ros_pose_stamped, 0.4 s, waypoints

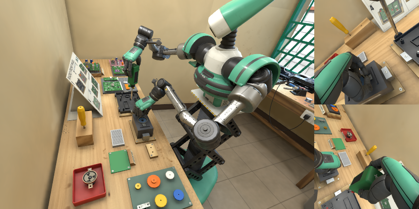R 449 -163 285, 0 0 -100, 82 57 0, 36, tips 15 19 124, 23 70 125, 6 70 124, -10 43 56, -22 42 51. L 422 -50 81, 1 0 -100, -100 1 -1, 0, tips 17 -36 106, 19 -55 108, 6 -43 69, -10 -41 61, -22 -40 56. Base. Camera 634 612 630, -34 -76 -55, -93 34 12
right_pose: {position: {x: 0.4486, y: -0.1633, z: 0.2846}, orientation: {x: -0.464, y: -0.886, z: 0.001, w: 0.001}}
right_gripper: {position: 0.0357}
right_thumb: {thumb_x: 0.0149, thumb_y: 0.0191, thumb_z: 0.1242}
right_index: {index_x: 0.0230, index_y: 0.0700, index_z: 0.1253}
right_middle: {middle_x: 0.0058, middle_y: 0.0697, middle_z: 0.1240}
right_ring: {ring_x: -0.0102, ring_y: 0.0428, ring_z: 0.0558}
right_little: {little_x: -0.0220, little_y: 0.0421, little_z: 0.0507}
left_pose: {position: {x: 0.4221, y: -0.0501, z: 0.0813}, orientation: {x: -0.703, y: 0.712, z: -0.006, w: 0.004}}
left_gripper: {position: 0.0000}
left_thumb: {thumb_x: 0.0175, thumb_y: -0.0359, thumb_z: 0.1064}
left_index: {index_x: 0.0186, index_y: -0.0551, index_z: 0.1082}
left_middle: {middle_x: 0.0062, middle_y: -0.0435, middle_z: 0.0688}
left_ring: {ring_x: -0.0099, ring_y: -0.0415, ring_z: 0.0612}
left_little: {little_x: -0.0217, little_y: -0.0397, little_z: 0.0557}
base: {forward: 0.0000, left: 0.0000, turn_left: 0.000}

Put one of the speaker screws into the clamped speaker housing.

right_pose: {position: {x: 0.4483, y: -0.1631, z: 0.2857}, orientation: {x: -0.464, y: -0.886, z: 0.001, w: 0.000}}
right_gripper: {position: 0.0207}
right_thumb: {thumb_x: 0.0177, thumb_y: 0.0560, thumb_z: 0.1113}
right_index: {index_x: 0.0218, index_y: 0.0513, index_z: 0.1193}
right_middle: {middle_x: 0.0053, middle_y: 0.0532, middle_z: 0.1170}
right_ring: {ring_x: -0.0106, ring_y: 0.0421, ring_z: 0.0561}
right_little: {little_x: -0.0216, little_y: 0.0421, little_z: 0.0507}
left_pose: {position: {x: 0.4219, y: -0.0506, z: 0.0785}, orientation: {x: -0.703, y: 0.711, z: -0.006, w: 0.004}}
left_thumb: {thumb_x: 0.0176, thumb_y: -0.0378, thumb_z: 0.1053}
left_index: {index_x: 0.0186, index_y: -0.0527, index_z: 0.1070}
left_middle: {middle_x: 0.0062, middle_y: -0.0434, middle_z: 0.0694}
left_ring: {ring_x: -0.0099, ring_y: -0.0416, ring_z: 0.0611}
left_little: {little_x: -0.0214, little_y: -0.0395, little_z: 0.0556}
base: {forward: 0.0000, left: -0.0002, turn_left: 0.000}
